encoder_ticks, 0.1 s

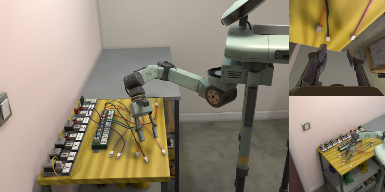R joints 34 93 -75 121 126 -72 136, 493 293 89, -39 48 -79, -76 -65 -2, 50. Torso joints 610. Base. Camera 155 1284 754, 30 -86 -42, -95 -31 -5
2439,3107,1194,3425,3477,1227,3595,50,610,0,0,2048

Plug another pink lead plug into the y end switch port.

2556,3029,1174,3546,3459,1317,3649,50,610,0,0,2048
